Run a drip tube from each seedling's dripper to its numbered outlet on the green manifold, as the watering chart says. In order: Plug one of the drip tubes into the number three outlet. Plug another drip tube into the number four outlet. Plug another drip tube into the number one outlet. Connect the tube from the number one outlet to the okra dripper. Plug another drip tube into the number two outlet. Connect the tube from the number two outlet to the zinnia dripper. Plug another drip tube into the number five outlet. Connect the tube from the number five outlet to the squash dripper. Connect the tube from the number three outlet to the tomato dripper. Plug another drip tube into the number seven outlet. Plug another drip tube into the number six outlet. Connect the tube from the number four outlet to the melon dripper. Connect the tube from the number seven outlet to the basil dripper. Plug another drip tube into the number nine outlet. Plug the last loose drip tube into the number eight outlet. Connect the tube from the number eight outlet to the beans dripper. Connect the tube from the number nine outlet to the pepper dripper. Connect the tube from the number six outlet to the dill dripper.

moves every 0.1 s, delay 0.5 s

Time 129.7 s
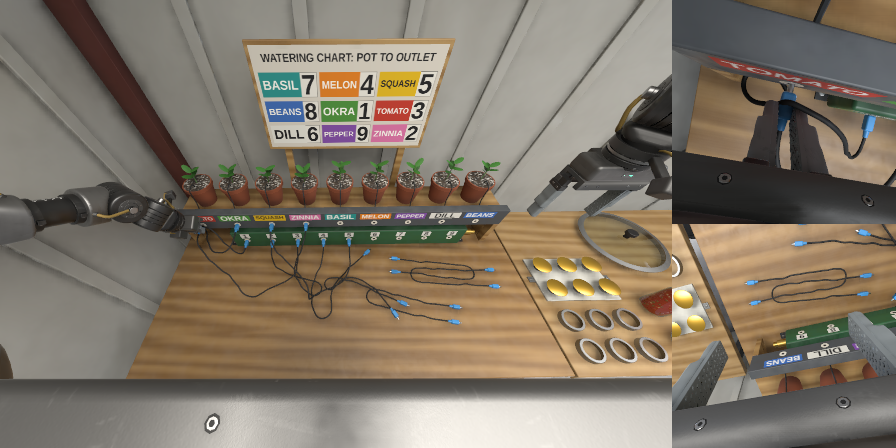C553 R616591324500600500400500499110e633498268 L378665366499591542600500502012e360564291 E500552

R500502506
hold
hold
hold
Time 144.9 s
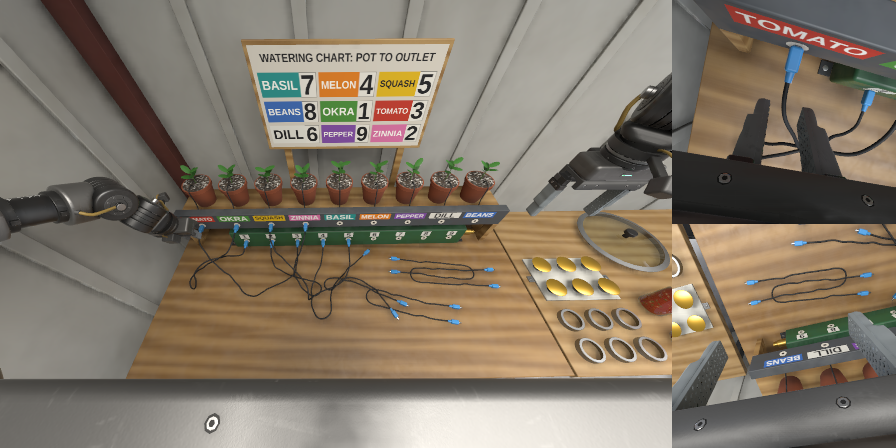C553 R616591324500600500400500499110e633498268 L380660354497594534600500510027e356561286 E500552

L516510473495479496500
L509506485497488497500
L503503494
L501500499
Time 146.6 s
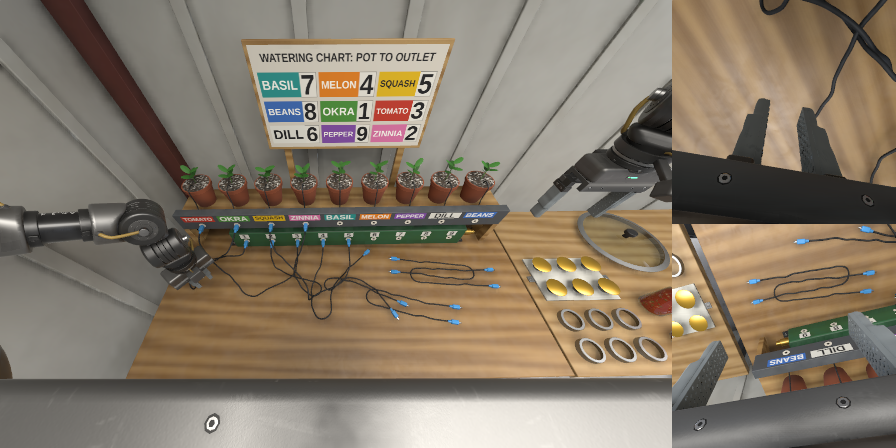C553 R619592323499600502400499500110e636500265 L397669320492599506563500578027e360565289 E500552

R522538483504500504500
R514546484504499504500
R504552487503497505500e518556482
R492556492503493505500e514564490
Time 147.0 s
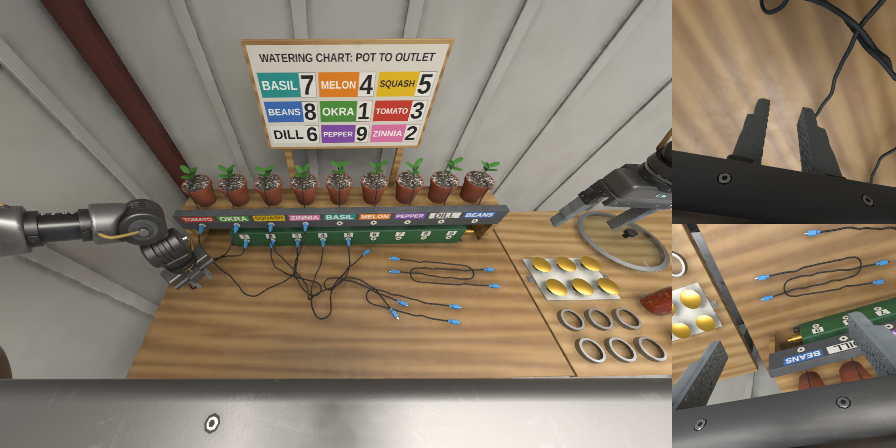C553 R631597319496600508400496504110e645508255 L397669320492599507563500578027e359565289 E500552

R480559497502490505500e511567496
R468558503502488505500e504567506 Le500500501
R457557507502485505500e498566513
R446551515504481504500e492562523
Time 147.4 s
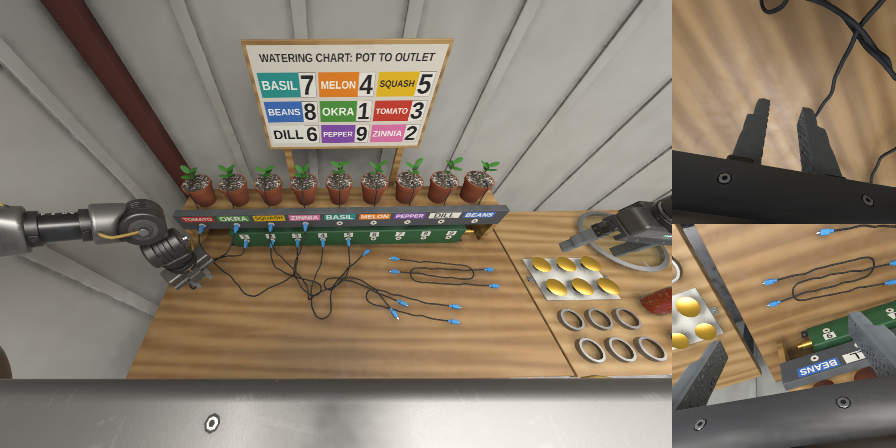C553 R640613312490598515401490504110e655527243 L397669320492599507563500578027e359565290 E500552

R439547516504479503500e486560530
R435537520505478502500e481552536
R432530521505476501500e476545543
R433522522506475500500e473537545
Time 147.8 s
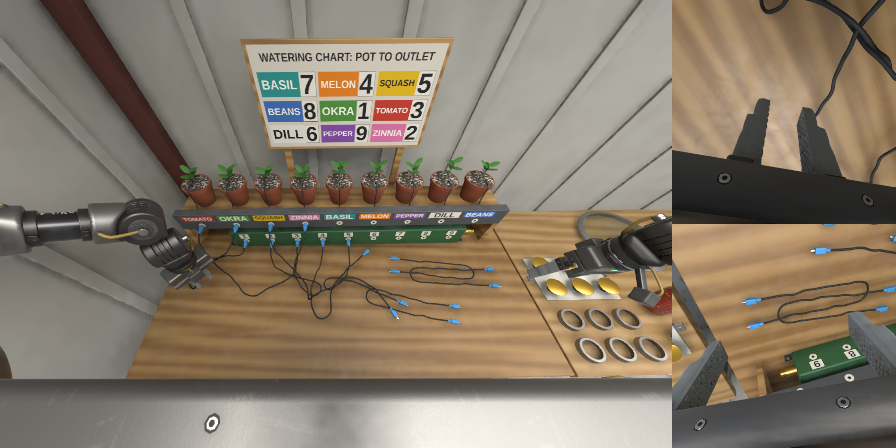C553 R633638310480597516402481490110e660555241 L397668320492599507563500578027e359565290 E500552

R436516521507475498500e471529545
R441511519507477497500e471521543
R446506517507478497500e472515540
R453502515507480497500e473510536
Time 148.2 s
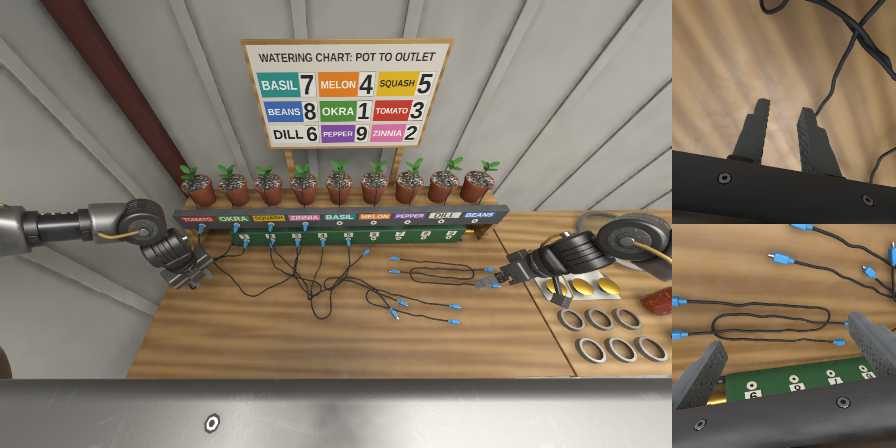C553 R611656316471595515410478464110e654581254 L397668320492599507563500578027e359565289 E500552

R461500512507482496500e476506531
R468499510506485497500e480503525
R475498508505489497500e484501520
R484498505503492498500e489500513
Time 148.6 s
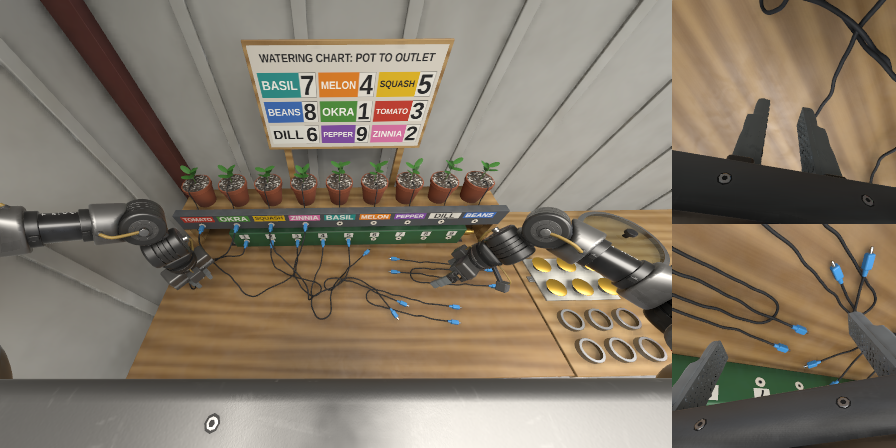C553 R580666326468594511432485429110e642594273 L397669320492599507563500578027e359566289 E500552

R491499502502495499500e494500507
hold
R500500500
hold
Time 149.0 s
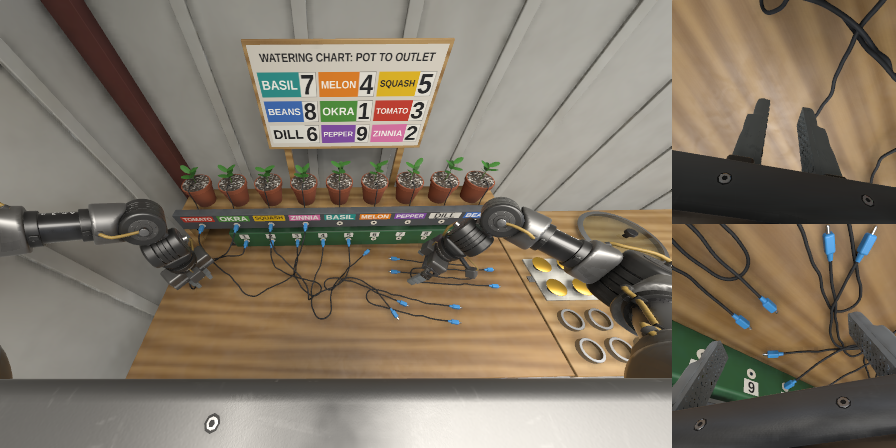C553 R562667332469594512454496412110e631597287 L397669320492599507563500578027e359565289 E500552

hold
R500506509500500500460
R500513520500500500460
R499521531500500500460
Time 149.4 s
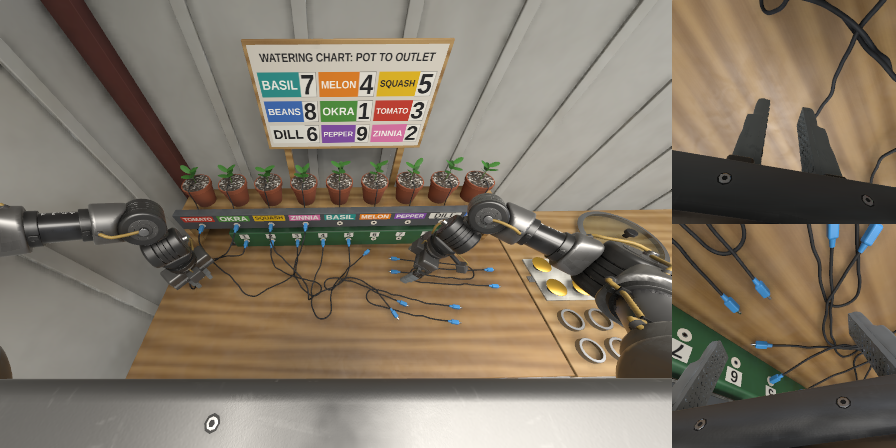C553 R557666333470595513461500408110e628597291 L397669320492599507563500578027e359565289 E500552

R499526539500500500460
R499529541500501500460
R499529536501501500460
R500525522501500499471
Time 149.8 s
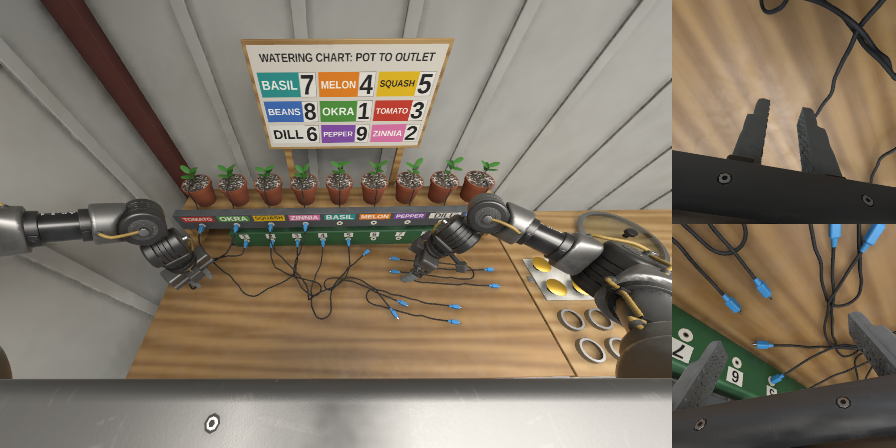C553 R557666334470595513461500408110e627597291 L397669320492599507563500578027e359565290 E500552

R500520509
R500515502
R501512500
hold
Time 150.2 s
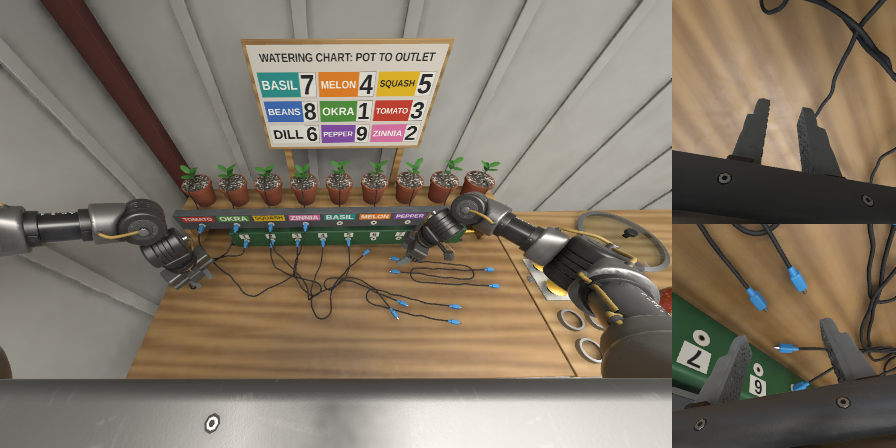C553 R557678350470595512461499408056e618601297 L397669320492599507563500578027e359565289 E500552

R500502500
hold
hold
R500505499500499500506
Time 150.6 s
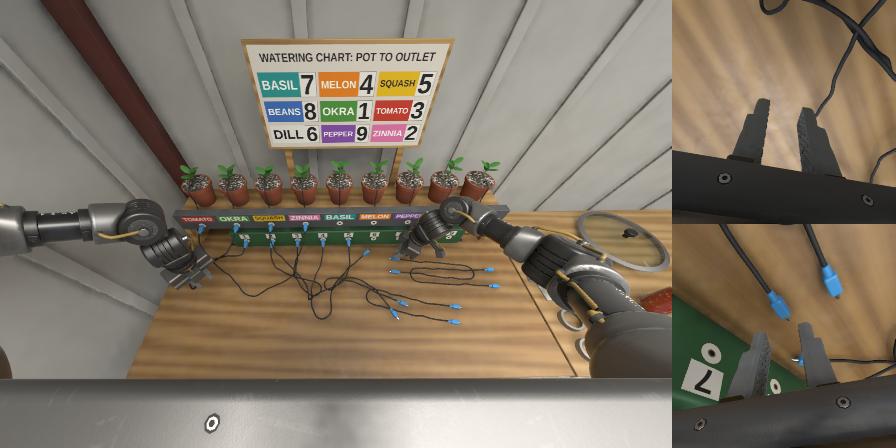C553 R557687356470595513461500408027e612604300 L397669320492599507563500578027e359565289 E500552

R500510500
R500515500500498500500
R500517500
R500515500
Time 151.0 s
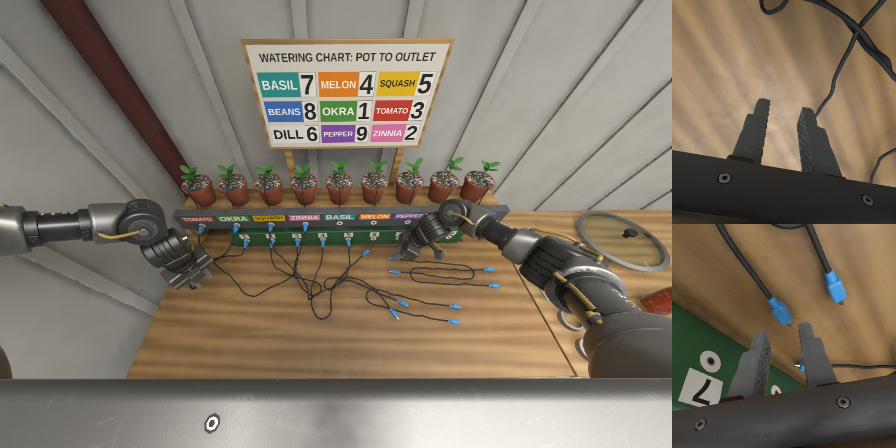C553 R557688356470595513461500408027e612605299 L397669320492599507563500578027e359565289 E500552

R500511500
R501506500
hold
hold
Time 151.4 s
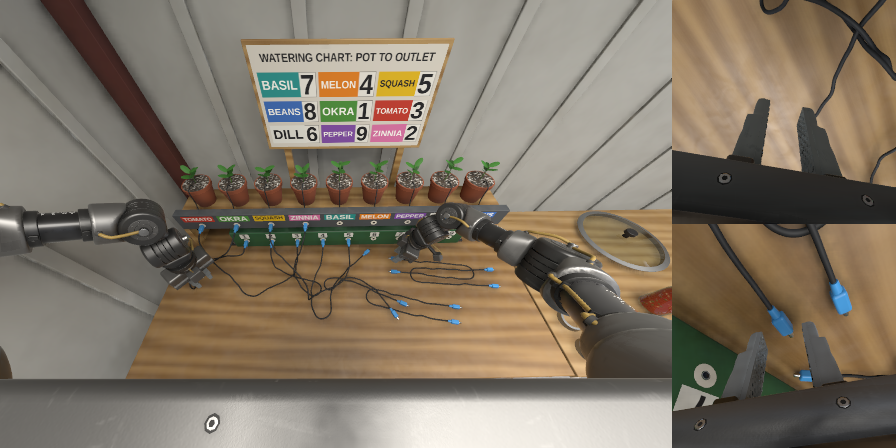C553 R557693356470595512463500407033e610606300 L397669320492599507563500578027e359565289 E500552

R500500500500500500467
hold
hold
hold
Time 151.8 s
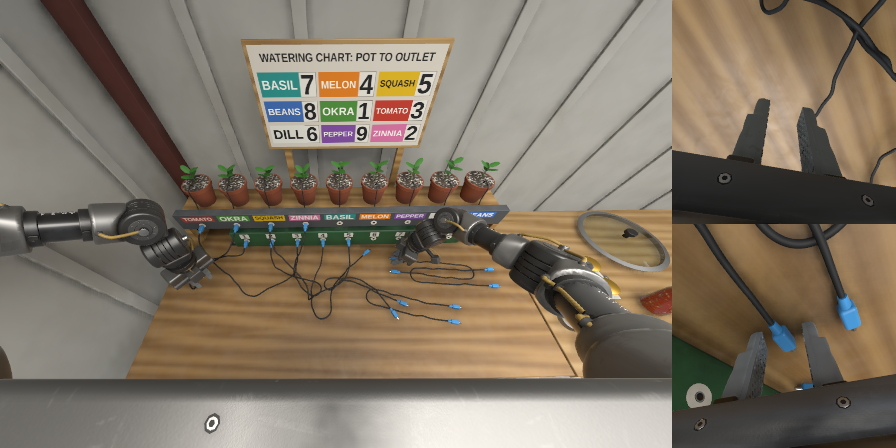C553 R557697356470595512463500407033e608608299 L397669320492599507563500578027e359565289 E500552

hold
hold
hold
hold
R500492499
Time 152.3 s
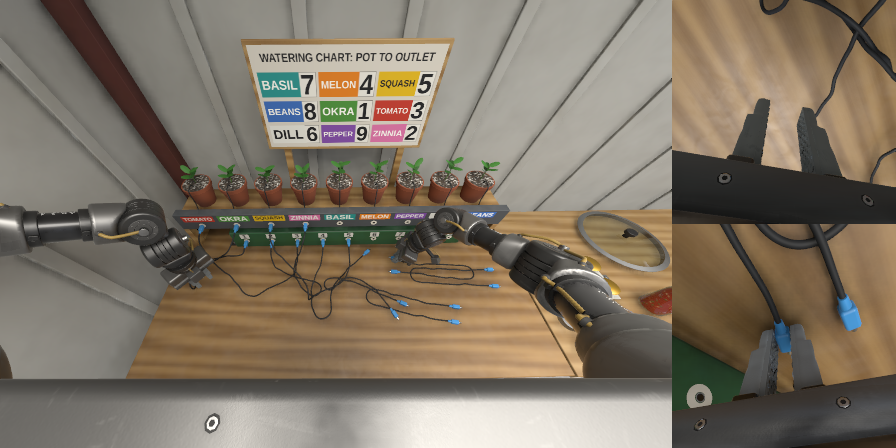C553 R557697356470595512463500407012e608608299 L397669320492599507563500578027e359565289 E500552

R500483499
R500473500
R500468501500501501500
R501468501500506500500
R502473501499513500500
R503483503499523500500
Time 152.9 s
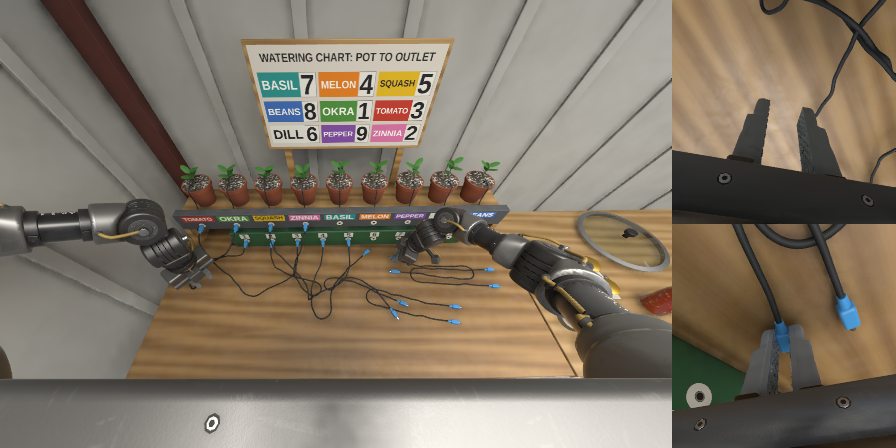C553 R557696356470595512463500407012e608608299 L397669320492599507563500578027e359565289 E500552

R505494504500531500500e505503494
R505500503500536500500
R506500503500538500500
R506500503499539499500
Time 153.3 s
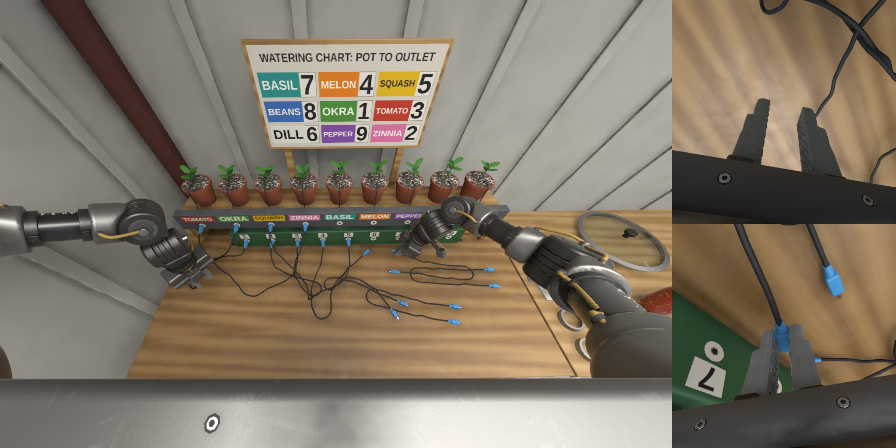C553 R557684356471595514459500409012e613603299 L397669320492599507563500578027e359565289 E500552

R506500503499537499500
R505500503500533500500
R505501502500526500500
R503505504500517500500
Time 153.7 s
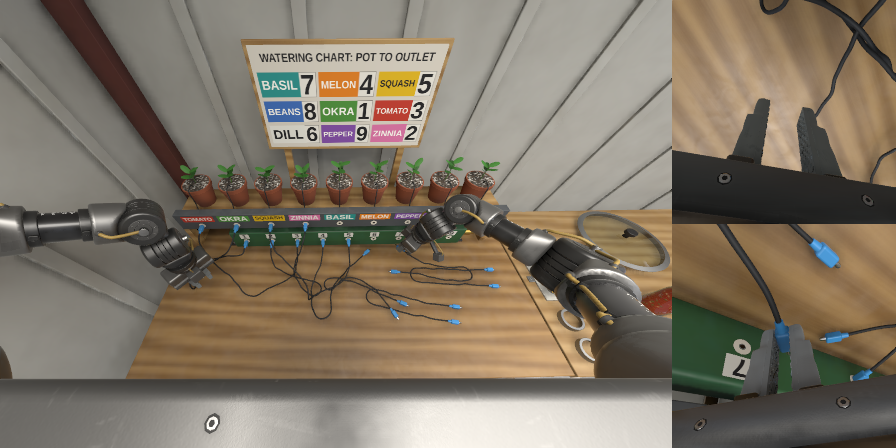C553 R559680357479595524425500433012e616604297 L397669320492599507563500578027e359565289 E500552

R502510508500508500500
R500514510500503500500
R500515512
R500513510
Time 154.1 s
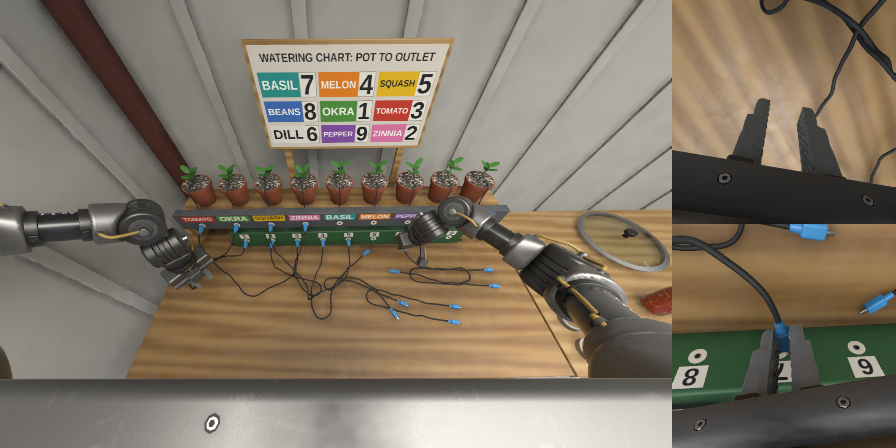C553 R561680358493595530403500476012e612608297 L397669320492599507563500578027e359565289 E500552

R499509507
R500505504
hold
hold
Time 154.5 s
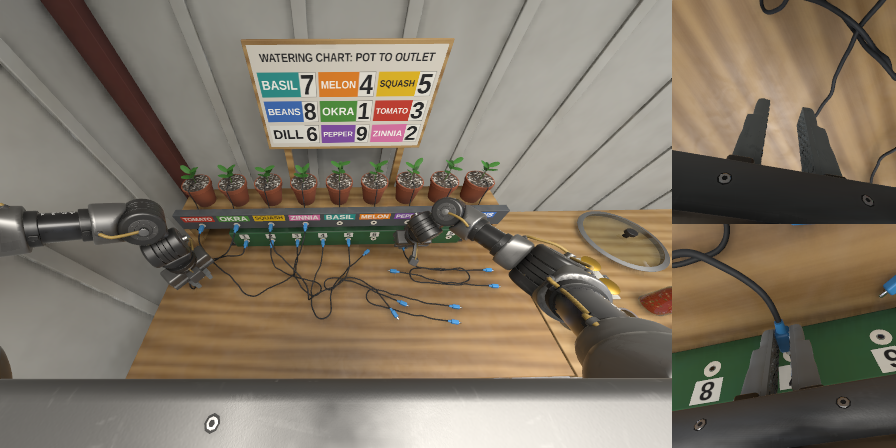C553 R562684362499595531400500498012e608610298 L397669320492599507563500578027e359565290 E500552

hold
R500500501
R500500504
R500500508
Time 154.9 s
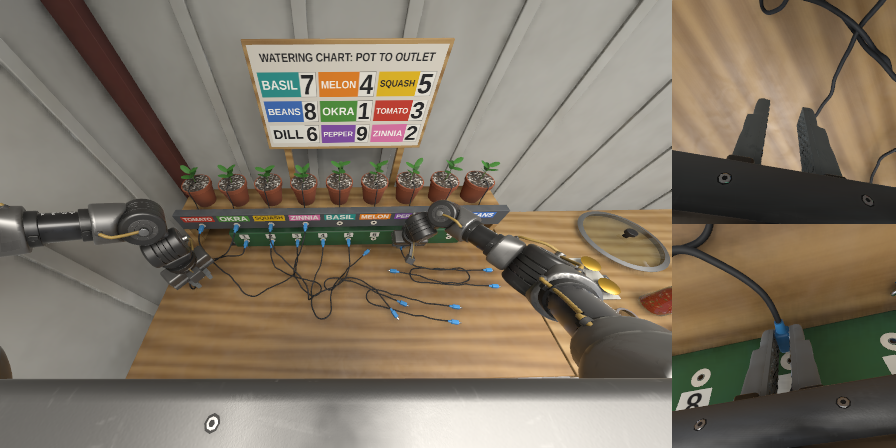C553 R562688365499595531400500498012e605611298 L397669320492599507563500578027e359565289 E500552

R500500510
R499500511
R499499513
R500499517
R500499521
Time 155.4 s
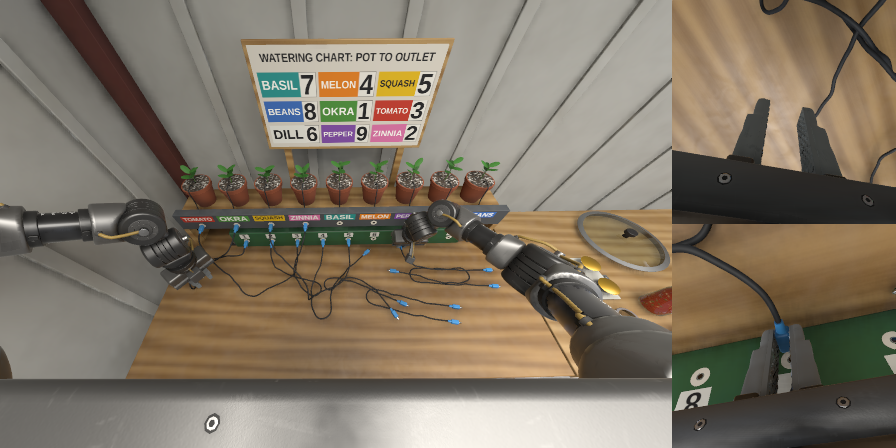C553 R562688366499595531400500498012e605611299 L397669320492599507563500578027e359565289 E500552

R500500520
R500501521
hold
hold
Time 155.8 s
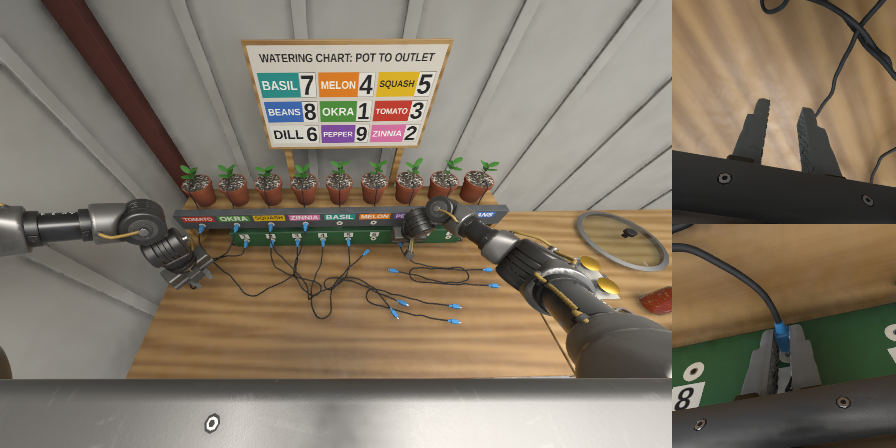C553 R562688369499596529400500497012e602610303 L397668321492599507563500578027e359566291 E500552

R500501518
hold
R500501517
R500500513
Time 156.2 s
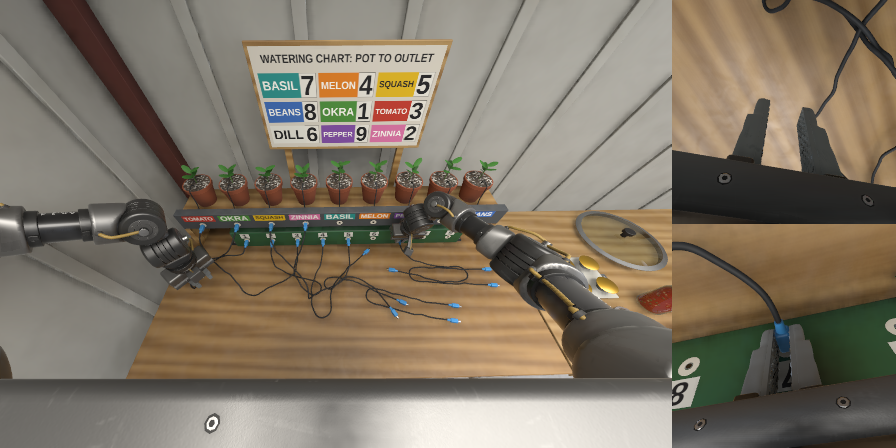C553 R562688372499596528400500497012e600609305 L397668321492599507563499578027e359566291 E500552

R500500508
R500500502
R500500498e509500495
R500500497
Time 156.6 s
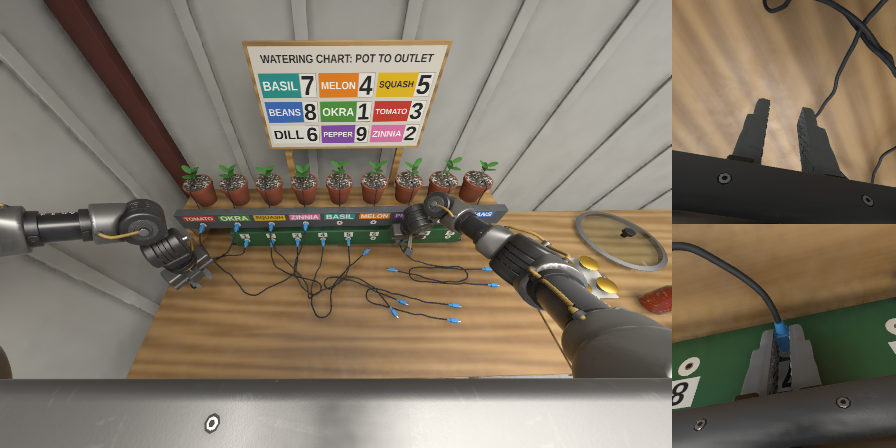C552 R562688372500596528400500497012e600609306 L397668321492599507563499578027e359566292 E500552

L500500500
hold
hold
R500499499500500500500 B500500500
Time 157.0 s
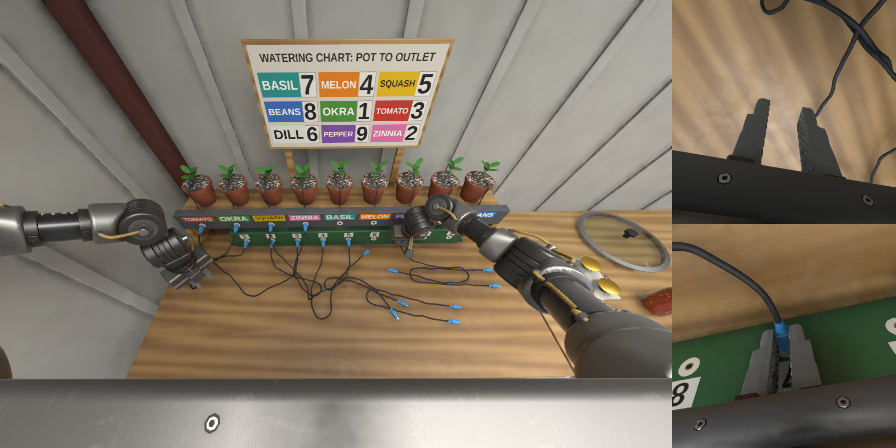C553 R562688370500595530400500498012e602610302 L397669320492599507563500578027e359565289 E500552

L501499499
hold
hold
R500500500
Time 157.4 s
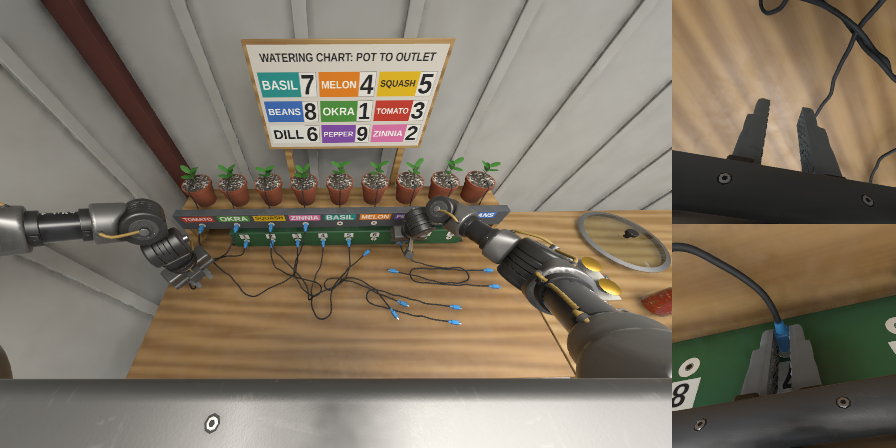C553 R562688370499595531400500498012e603609301 L397669320492599506563500578027e359565289 E500552

hold
hold
hold
R500500500500500500515
hold
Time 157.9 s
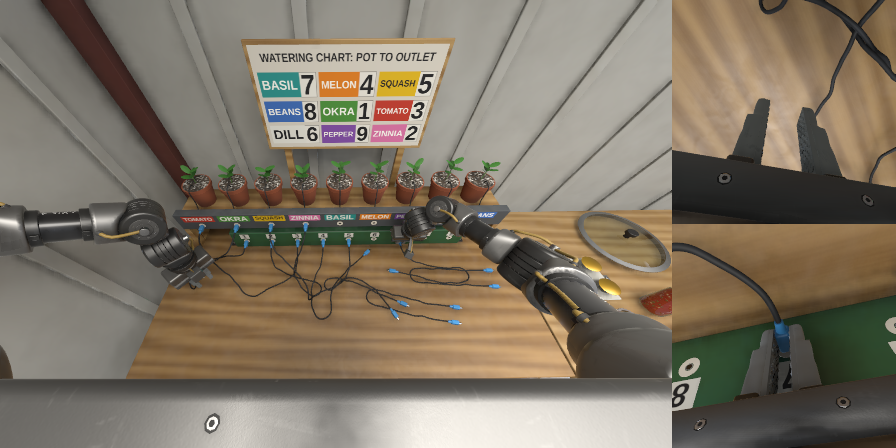C553 R562688370499595531400500498012e603609301 L398669320492599507563500578027e359565290 E500552

hold
hold
hold
R501497495 L500500500
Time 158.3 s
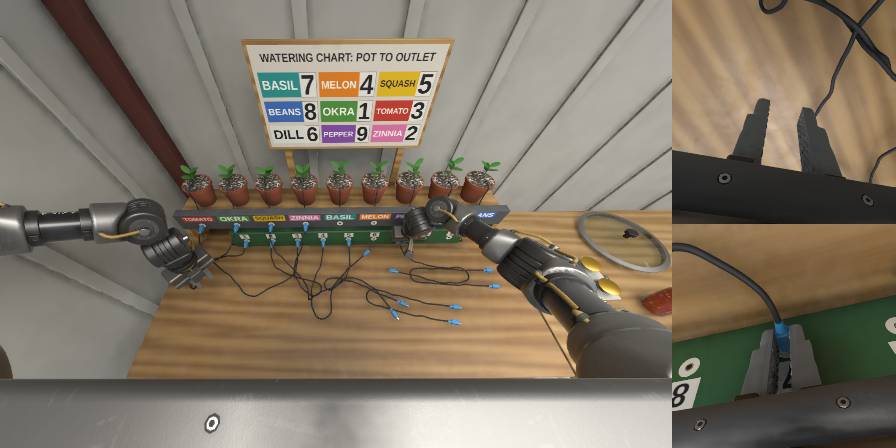C553 R562688370499595531400500498012e603609301 L398669320492599507563500578027e359565290 E500552

R501492489
R501486483499499500500
R499482478498498500500
R498482472495494500500
R496485466491488499500e510487504
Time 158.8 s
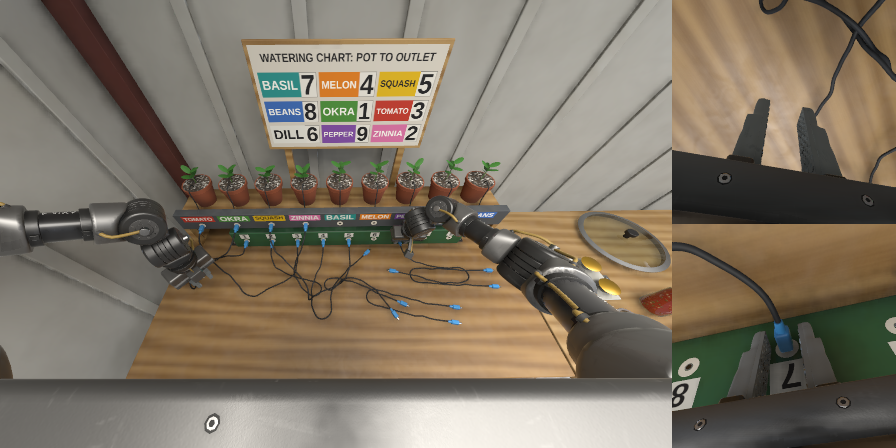C553 R562688370499595531400500498027e603609301 L398669320492599507563500578027e360565290 E500552

R495490461486482498500e506477514
R494496457482476496500e499472521
R494501454479471493500e489470526
R494501453478469490500e479467531
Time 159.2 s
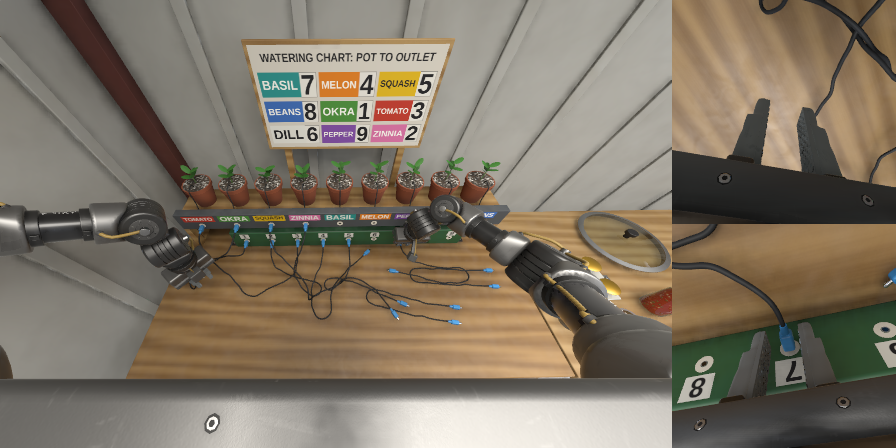C553 R562683363499595530400500497027e607609299 L398669320492599507563500578027e359565290 E500552

R495500453479469488500e469465534
R497499454481469486500e459466534
R498499457483471485500e451471530
R499499460485472484500e443478525
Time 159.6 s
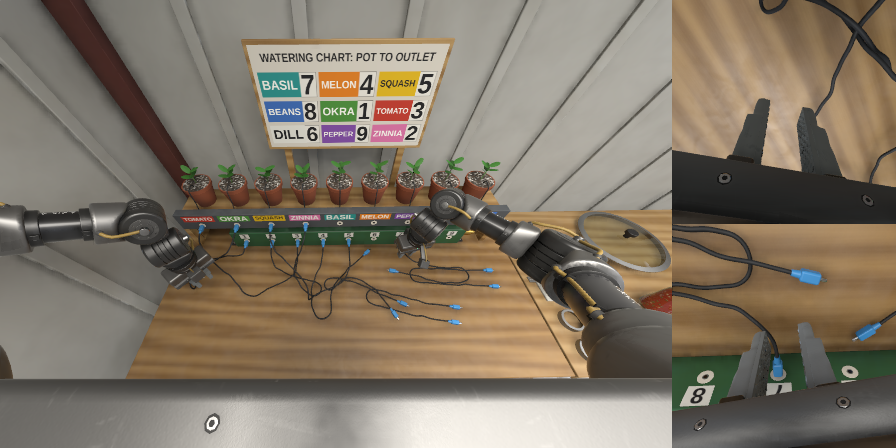C553 R560678347497599513404500472027e610601303 L398668320492599507563500578027e359565290 E500552

R500502467489476485500e445488517
R500507476492482488500e454498509
R501514486495489492500e464503504
R501518494e475503502
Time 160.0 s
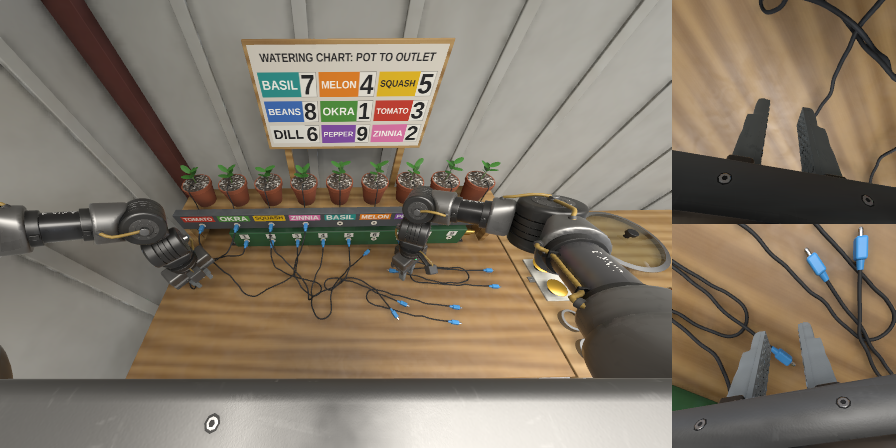C553 R558679327514598486427501432027e598587316 L398669320492599507563500578027e360565290 E500552

R501517498e485504500
R500513500500500500500e489502500
R500509500
hold
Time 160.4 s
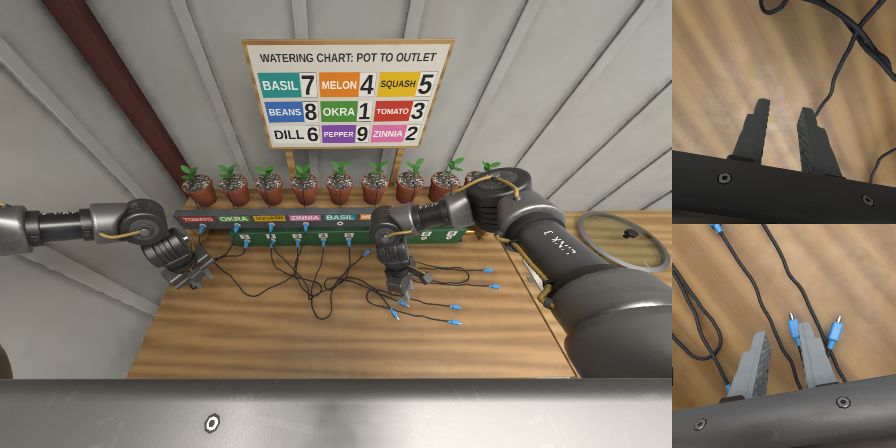C553 R558680313540589479454500411027e577582324 L398669320492599507563500578027e360566290 E500552

hold
hold
R500504500500500500496
R499509499
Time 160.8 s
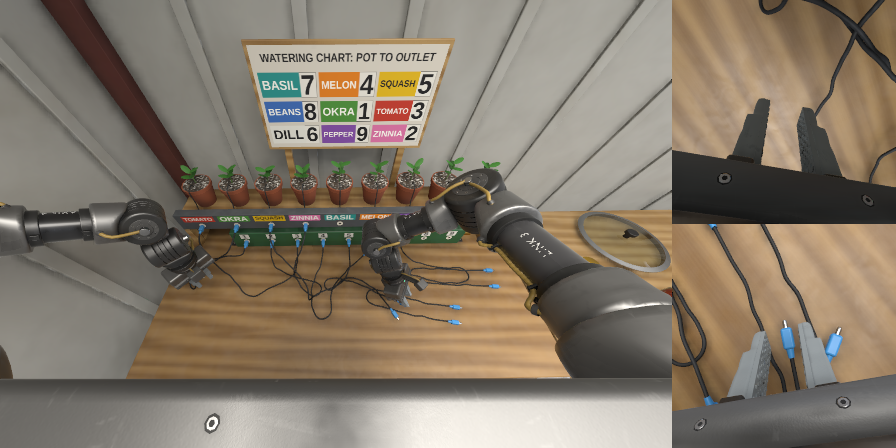C553 R558687312544587479458500409027e569584324 L398669320492599507563500578027e359565290 E500552

R499515499
R499518499
R500516499
R500511500500500500477
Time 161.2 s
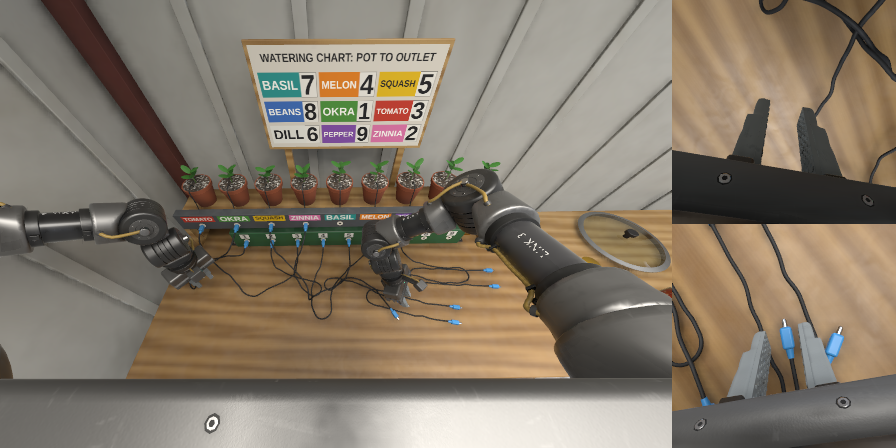C553 R558688312544587479458500409027e569584324 L398669320492599507563500578027e360565290 E500552

R500506500
hold
hold
R500502500
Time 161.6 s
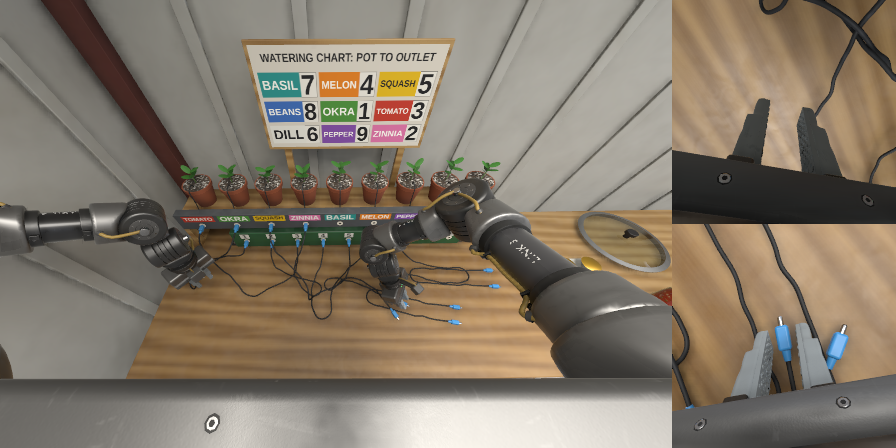C553 R558695312544587479458500409023e567588322 L398669320492599507563500578027e360565290 E500552

R500495500501500501500
R499486500501500502500
R500472500501500502500
R500463500501500503500e515470509
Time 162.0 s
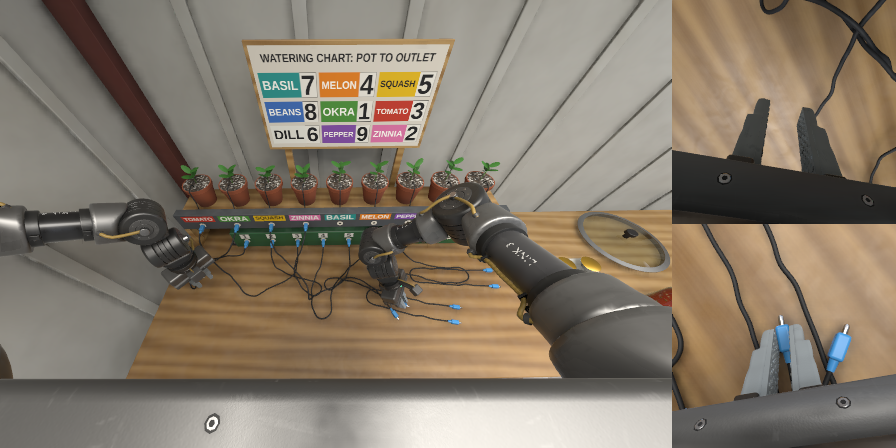C553 R558696312544587479458500409012e566590322 L398669320492599507563500578027e360566290 E500552

R500461500501500504500e514463510
R498464501502500504500e509461509
R498475503502497504500e508472505
R497487507503492504500e506484502
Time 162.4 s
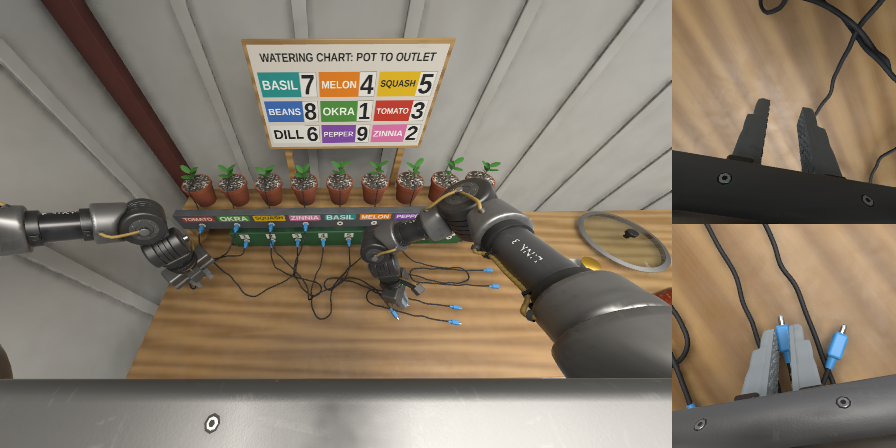C553 R558692311543588480458500409012e568588322 L398669320492599506563500578027e360565290 E500552

R497496513504485504500e499489502
R495499518505478504500e497492502
R492500524506470505500e499498500
R489501529506465504500e499498500
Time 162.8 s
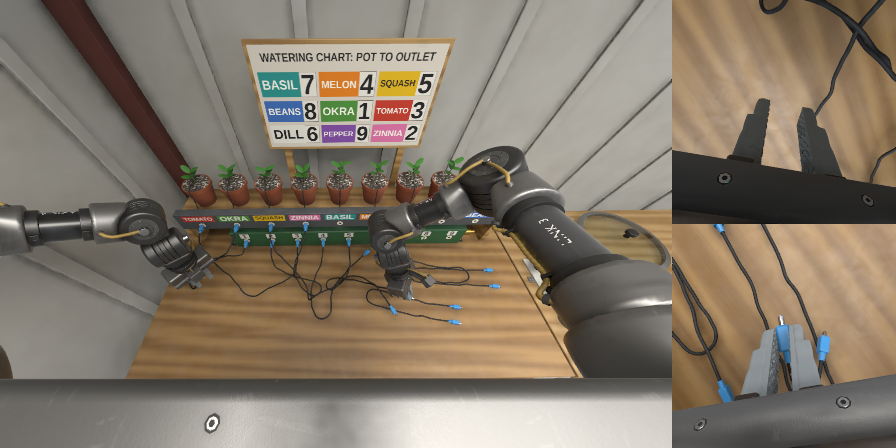C553 R557677312538591483458501409012e574573326 L398668320492599507563500578027e359566290 E500552

R488501532507461504500e505497500
R487500532507459505500e520504497
R487499532507459505500e536512493
R487500532507458504500e541511491
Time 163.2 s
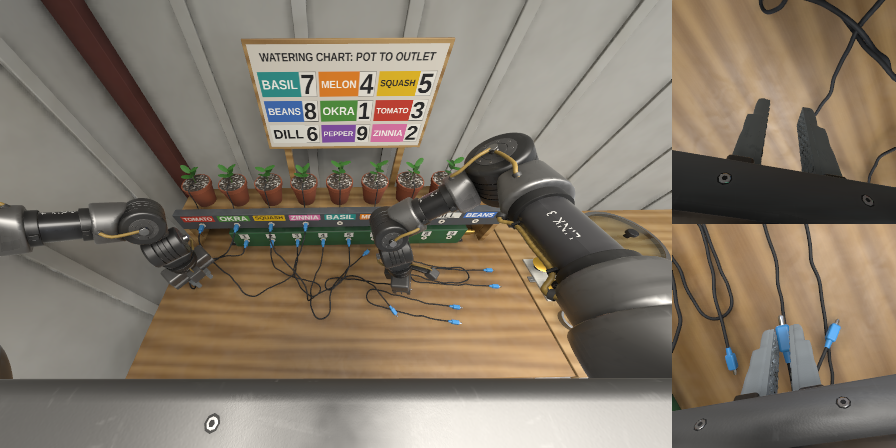C553 R555674318534594498484504401012e574568327 L398668320492599507563500578027e359565290 E500552

R487500532507458504500e538501491
R486499530506459505500e537495490
R485499529506461505500e536494490
R485498528507462505500e539505485
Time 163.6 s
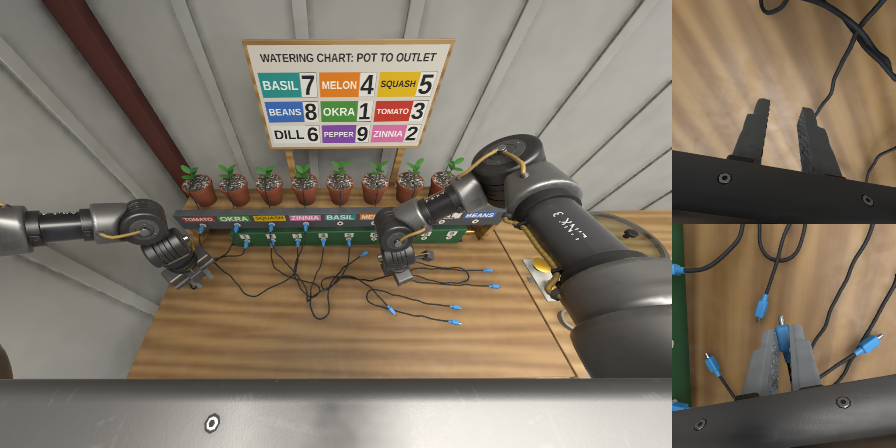C553 R550675332521595524540514409012e578568327 L398669320492599507563500578027e360565290 E500552

R487498524507467505500e537515482
R491499520507473505500e528513485
R493501516506481504500e515509491
R495504512505488503500
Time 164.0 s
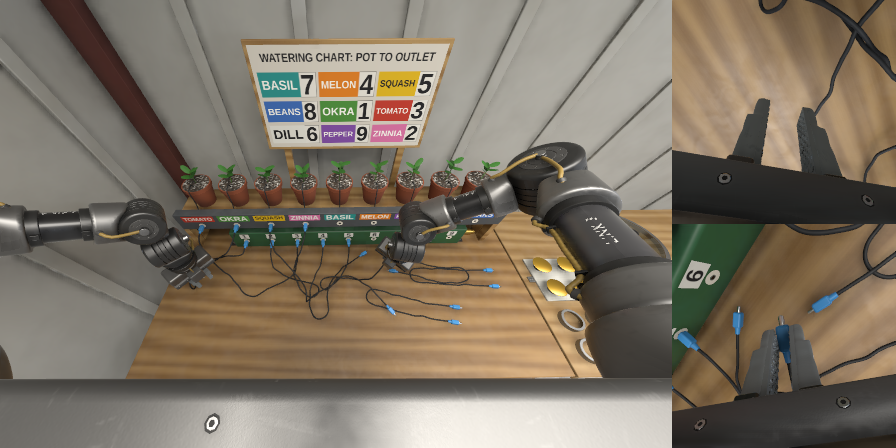C553 R544675345497592538583524450012e592569323 L398668320492599507563500578027e359565290 E500552

R497511511505495502500
R498518512505499501500e498521495
R499522514504501501500e496526494
R501522514504501500500e494525495
